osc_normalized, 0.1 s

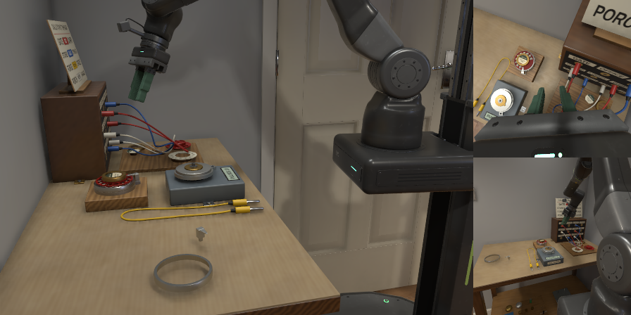R 698 -66 207, 34 25 -91, 60 -80 0, 30. Base. Camera 529 975 363, -7 -95 -30, -100 8 -1

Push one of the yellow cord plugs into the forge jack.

[-0.034, 0.038, -0.014, -0.001, 0.001, 0.114, 0.46, 0.000, 0.000, 0.000]
